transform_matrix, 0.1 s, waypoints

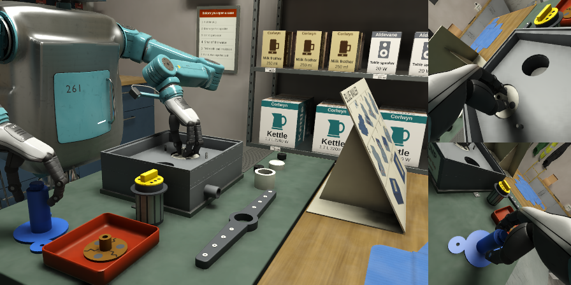R 367 -337 73, 0 0 -100, 92 40 0, 49, tips 15 15 124, 23 79 125, 6 79 125. L 452 28 80, 0 0 -100, -99 17 0, 11, tips 14 -34 124, 23 -58 124, 7 -62 125. Base. Camera 932 -725 348, -45 85 -26, 88 47 3
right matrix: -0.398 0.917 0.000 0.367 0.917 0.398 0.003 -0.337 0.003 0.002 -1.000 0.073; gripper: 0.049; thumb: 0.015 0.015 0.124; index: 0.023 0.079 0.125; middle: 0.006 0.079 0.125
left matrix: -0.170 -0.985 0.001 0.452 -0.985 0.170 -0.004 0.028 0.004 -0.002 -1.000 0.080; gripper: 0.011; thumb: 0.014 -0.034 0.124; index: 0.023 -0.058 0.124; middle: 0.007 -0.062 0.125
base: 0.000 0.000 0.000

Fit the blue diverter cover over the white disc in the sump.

right matrix: -0.398 0.917 -0.001 0.370 0.917 0.398 0.003 -0.337 0.003 0.000 -1.000 0.072
left matrix: -0.160 -0.987 -0.004 0.452 -0.987 0.160 0.002 0.029 -0.002 0.005 -1.000 0.065; gripper: 0.000; thumb: 0.017 -0.048 0.120; index: 0.023 -0.055 0.123; middle: 0.006 -0.055 0.122
